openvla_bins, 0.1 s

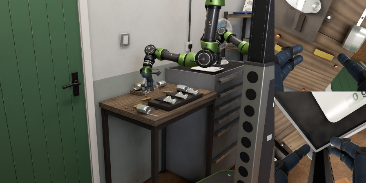R 567 -198 1967, 2 96 28, 95 -10 29, 39, tips 0 -29 145, 12 28 146, -12 28 146. L 57 -8 1633, -1 95 30, -40 28 -87, 68, tips 0 43 145, 12 -42 147, -12 -42 147. Base. Camera 558, -2 -96 -28

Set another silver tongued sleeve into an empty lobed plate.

128 128 128 128 128 128 79 128 128 128 128 128 128 128 128 128 124 135 110 127 136 129 139 128 128 128 128 128 128 128 128 128 128 128 128
